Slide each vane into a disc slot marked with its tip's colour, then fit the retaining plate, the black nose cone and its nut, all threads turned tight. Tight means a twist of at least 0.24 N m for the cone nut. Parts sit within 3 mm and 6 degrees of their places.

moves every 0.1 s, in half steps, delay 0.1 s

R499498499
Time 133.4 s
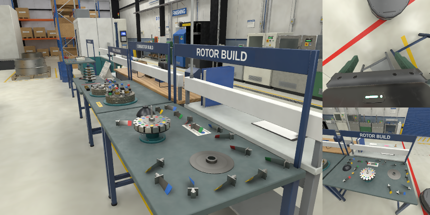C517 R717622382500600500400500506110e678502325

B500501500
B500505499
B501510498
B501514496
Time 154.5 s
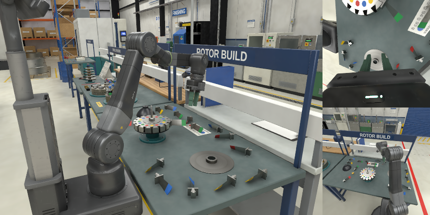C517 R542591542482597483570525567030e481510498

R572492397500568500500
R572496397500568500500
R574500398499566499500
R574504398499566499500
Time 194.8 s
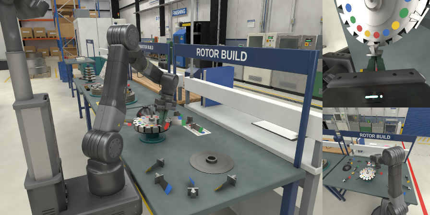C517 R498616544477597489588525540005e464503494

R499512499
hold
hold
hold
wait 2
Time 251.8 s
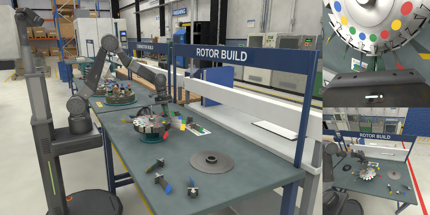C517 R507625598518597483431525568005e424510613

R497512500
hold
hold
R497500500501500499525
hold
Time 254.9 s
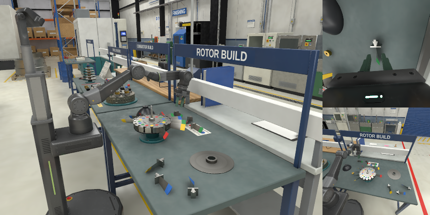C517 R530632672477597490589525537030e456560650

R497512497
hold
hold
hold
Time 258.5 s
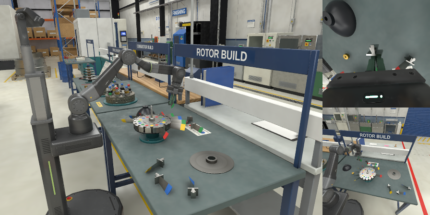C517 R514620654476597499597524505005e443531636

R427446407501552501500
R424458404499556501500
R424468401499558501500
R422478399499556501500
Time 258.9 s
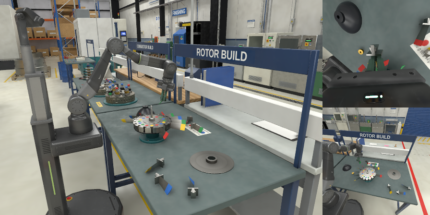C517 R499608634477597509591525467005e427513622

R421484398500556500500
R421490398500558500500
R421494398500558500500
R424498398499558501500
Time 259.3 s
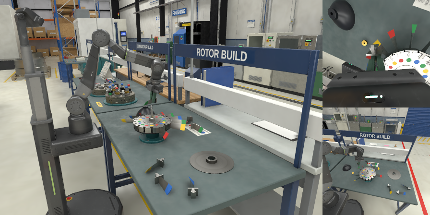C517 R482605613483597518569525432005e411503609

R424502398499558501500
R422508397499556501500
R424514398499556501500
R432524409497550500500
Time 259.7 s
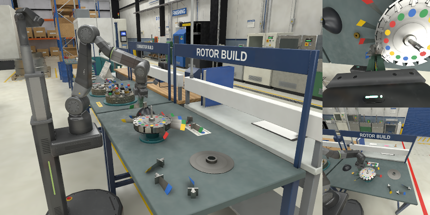C517 R465605590491597524534525409005e396497601

R444534424497542500500
R462542450499528501500
R480542475500514500500
R493534490
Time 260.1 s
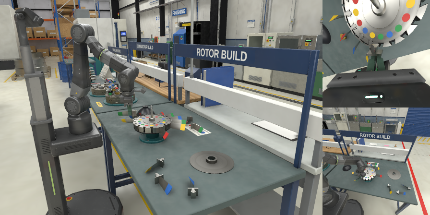C517 R453612574499597525503525403005e391496596

R499522499
R500510500
hold
R499500501500502500500
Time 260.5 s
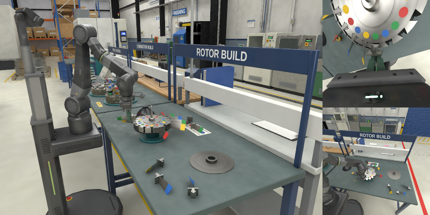C517 R452618573500597525502525403005e395497595

hold
R499498501
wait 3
R500500503
hold
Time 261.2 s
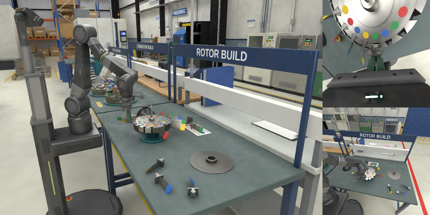C517 R452618573500597525501525403005e395497595

hold
R499498501
hold
R499500501
R497504503500500503500
R497510503
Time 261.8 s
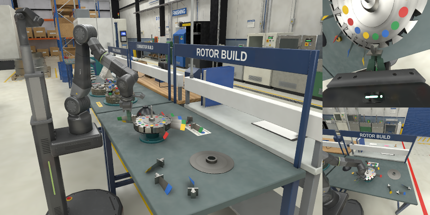C517 R452618573500597525501525403005e395497595

R499516501500498503500
R499522501
R499526501500500500500
R499528501
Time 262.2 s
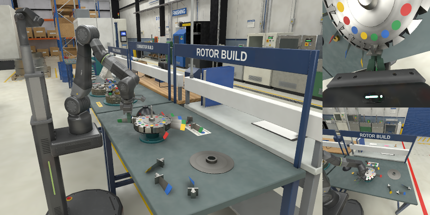C517 R452623573498597525501525403005e398498594

R499524501
R499516501
hold
R499500501
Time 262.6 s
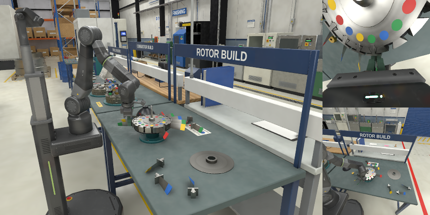C517 R452627573498597525501525403005e402500592

hold
hold
R499500501500500500525
hold
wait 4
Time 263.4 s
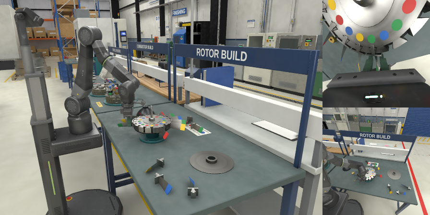C517 R452627573498597525501525403029e402500592

hold
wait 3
R499486499
R500470494
R500450492
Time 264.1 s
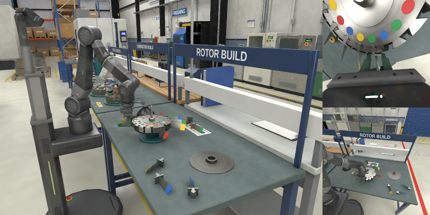C517 R452625573498597525501525403030e402500592

R499436490
R499440493
R500452497
R499474501
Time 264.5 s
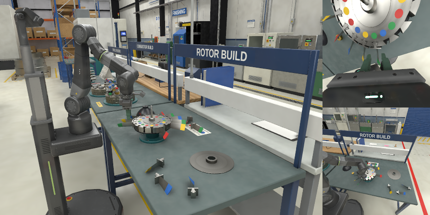C517 R452613571498597525501525403030e394497595

hold
R500500503
hold
hold
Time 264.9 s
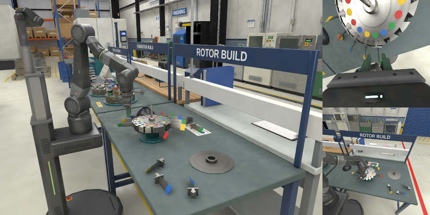C517 R452611571498597525501525403030e392497595

hold
B500496500
B500485500
B501469499
B501456499
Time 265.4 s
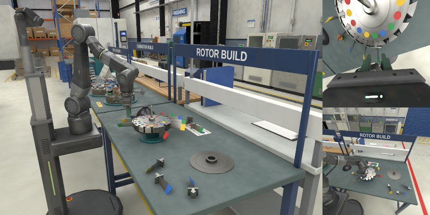C517 R453611570498597525501525403030e393497593

B501447499
R500500497 B501444499
B502447499
B502456499
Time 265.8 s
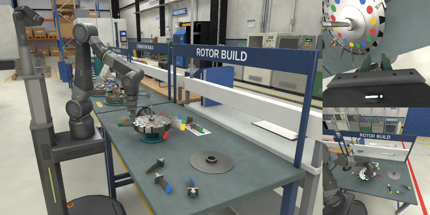C517 R462611549498597525500525403030e402497574

B501469500
B500485500
hold
hold
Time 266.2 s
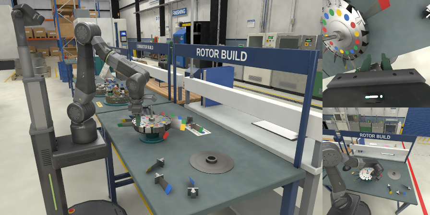C517 R469611536498597526500526403030e408496561

hold
hold
hold
hold
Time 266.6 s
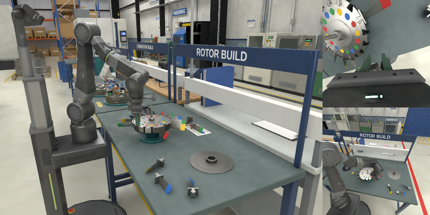C517 R469611537498597525500525403030e409497561

hold
R507504487500494500500
R517510469500486500500
R533520445500474500500
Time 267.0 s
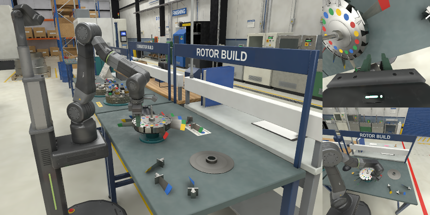C517 R470612535497597525503525403030e410497561

R545528424499464499500
R554536407499458499500
R558540397500454497500
R560542395501452499500
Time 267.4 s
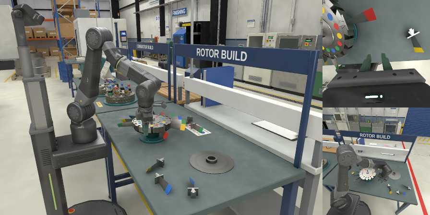C517 R480619517491597524530525408030e425503551

R560544398499454499500
R554544407499456499500
R545540418499462499500
R531536443499472499500
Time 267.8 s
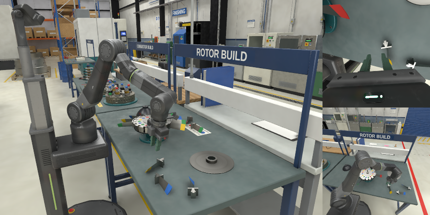C517 R492628495484597520559526423030e443517537

R518532468500482497500
R504526487
R497518500
R496508504
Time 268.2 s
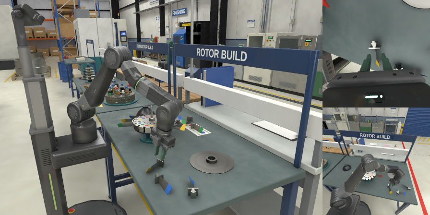C517 R495635489483597519567525431030e450525531

R497502503
hold
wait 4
R497498503
hold
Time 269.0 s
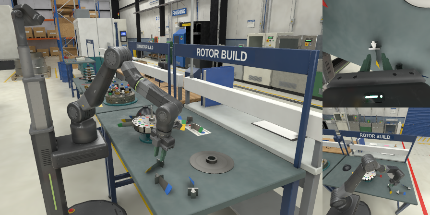C517 R495636489483597518567525430030e450525531

hold
hold
R496510504
R494524506
R491538508
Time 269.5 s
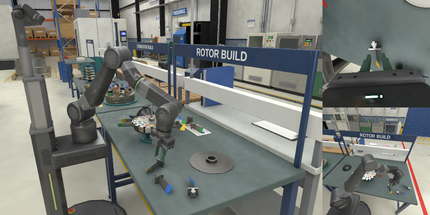C517 R495637490483597518567525430030e450526531

R489546508
R490540507
R494526506
R496510504
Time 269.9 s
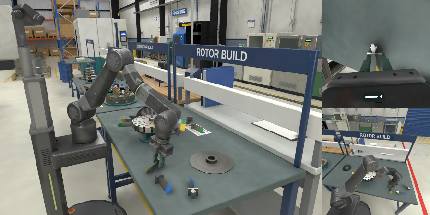C517 R493646491483597518567525430030e453528530

hold
hold
R497498500500500500470
hold
hold
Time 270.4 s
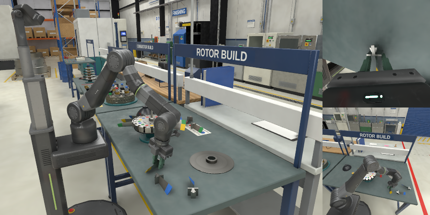C517 R493647491483597518567525430030e453529529

hold
hold
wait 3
R499482501
R499460504
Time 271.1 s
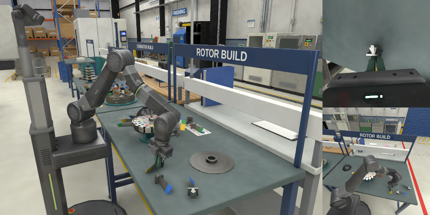C517 R493647491483597518567525430005e453529529

R496434518500492500500
R491416537500482500500
R487414564500470500500
R484424589500460500500
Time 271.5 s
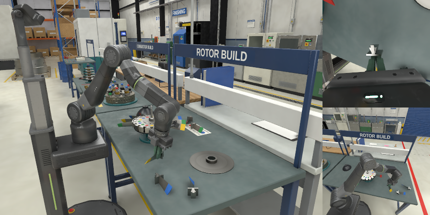C517 R493635495482597517571525435005e448522535

R481438603500454500500
R480446607500452500500
R480454610501450501500
R480462610501448501500
